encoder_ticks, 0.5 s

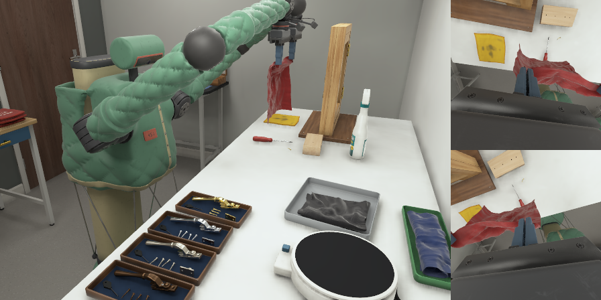R joints 125 2 -82 83 -56 101 -93, 583 263 367, 0 0 -100, -1 -100 -1, 2. L joints 155 63 -121 105 123 -111 40, 584 445 366, 0 0 -100, 0 -100 0, 2. Torso joints 457. Base. Camera 1003 -1059 558, -41 83 -39, 90 45 0
3468,2074,1111,2991,1405,3197,987,2,3814,2767,669,3243,3446,790,2502,2,457,0,0,2048

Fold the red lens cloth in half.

3461,2170,1107,3073,1387,3202,968,2,3789,2699,684,3265,3475,865,2559,6,457,0,0,2048
